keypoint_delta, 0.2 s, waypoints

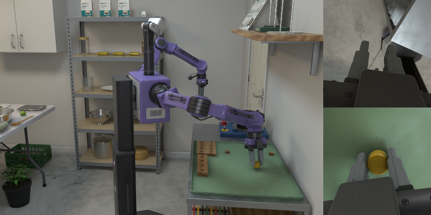R 465 670 1483, 7 96 -26, -97 0 -24, 33. L 283 511 2314, 0 100 0, 15 0 -99, 27. Base. Camera 705, 0 25 97, 100 0 0

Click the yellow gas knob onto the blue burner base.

R494480536494499503515499500 L500500500 B500500500
